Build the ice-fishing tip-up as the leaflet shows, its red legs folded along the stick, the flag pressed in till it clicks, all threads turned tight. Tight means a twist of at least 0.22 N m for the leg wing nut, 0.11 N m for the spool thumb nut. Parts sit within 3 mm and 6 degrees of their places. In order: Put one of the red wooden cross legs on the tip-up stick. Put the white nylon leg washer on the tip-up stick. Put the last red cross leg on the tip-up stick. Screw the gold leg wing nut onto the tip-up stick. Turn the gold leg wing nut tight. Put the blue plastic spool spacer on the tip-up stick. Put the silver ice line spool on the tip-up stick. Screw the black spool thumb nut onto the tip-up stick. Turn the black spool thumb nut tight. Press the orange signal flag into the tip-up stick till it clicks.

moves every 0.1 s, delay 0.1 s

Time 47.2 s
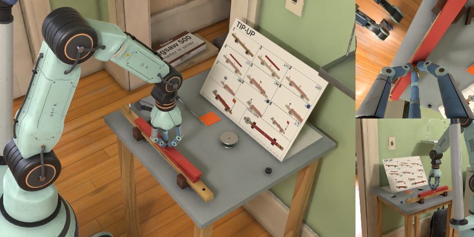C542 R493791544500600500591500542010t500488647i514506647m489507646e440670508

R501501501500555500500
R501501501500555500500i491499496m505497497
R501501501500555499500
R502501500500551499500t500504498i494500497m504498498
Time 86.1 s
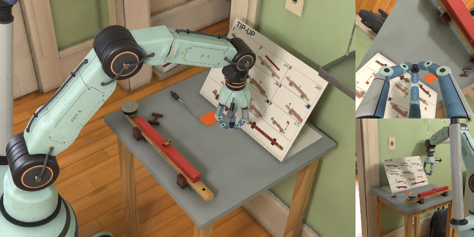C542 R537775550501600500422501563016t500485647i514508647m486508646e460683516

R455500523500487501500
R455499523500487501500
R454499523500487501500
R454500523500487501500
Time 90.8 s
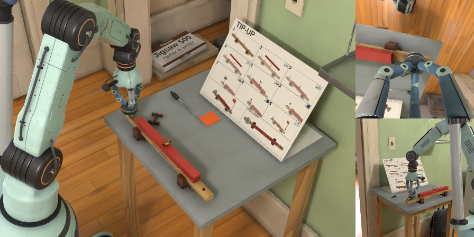C542 R462790588500600500481500598015t500485647i514509646m486508647e437673525

R499501500500554500500
R500501500500554500500
R500501500500553500500
R500501500500554500500
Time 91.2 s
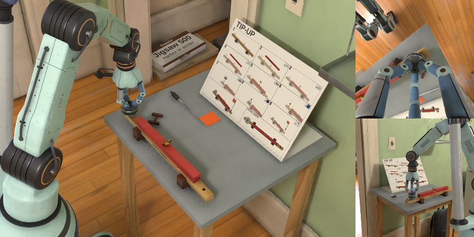C542 R462790588500600500559500581015t500486647i514509646m486508647e437673525

R500501501500554500500
R500501501500554500500
R500501500501553500500
R500501500501554500500
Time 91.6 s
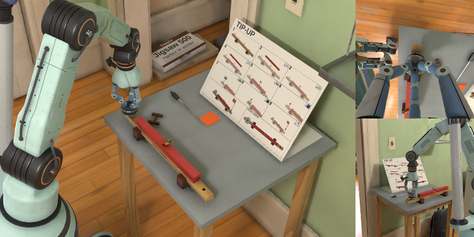C542 R461790588500600500600500502015t500486647i514509646m486508647e437673525

R500501500500554500500
R500501501500553500500
R500501501500553500500
R500501500500553500500
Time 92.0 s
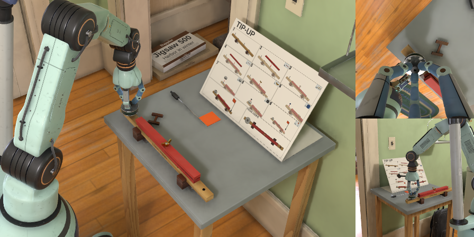C542 R462790589500600500576500436015t500486647i514509646m486508647e437673525

R500501500500553500500t500503498i497498498m504498498
R500501500500553500500t500501499i499499499m501499499
R501501500500550500500t500499500i501501500m499500500
R501501500500531500500t500497500i502502500m496501500
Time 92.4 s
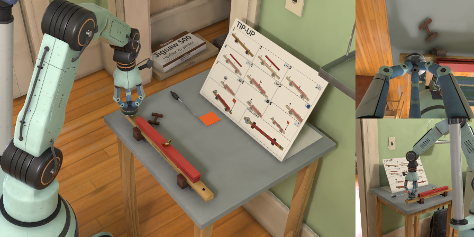C542 R462790588500600500506500400016t500485646i515508646m486509646e437673525

Rt500495500i504503500m495502500
Rt500493500i505503500m495503500
Rt500495500i503501500m497502500
R500500500500496500500m499501500
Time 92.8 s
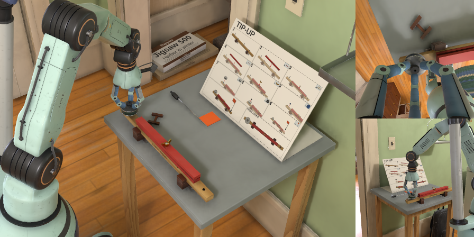C542 R462790588500600500488500401027t500479647i518511646m481511646e437674525

R500500500500477500500
R500500500500456500500
R500500500500447500500
R500500500500446500500
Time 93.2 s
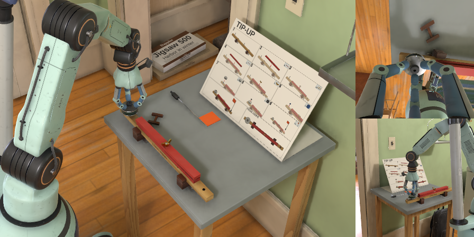C542 R462790588500600500532500405029t500478646i519511646m480511646e437674525

R500499500500445500500
R500499500500446500500
R500500500500446500500
R500500500500445500500
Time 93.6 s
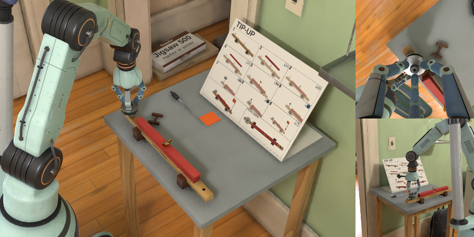C542 R462790588500600500596500471029t500478646i519511646m480511646e437673525

R500500500500446500500
R500500500500445500500
R500500500500445500500
R500500500500445500500
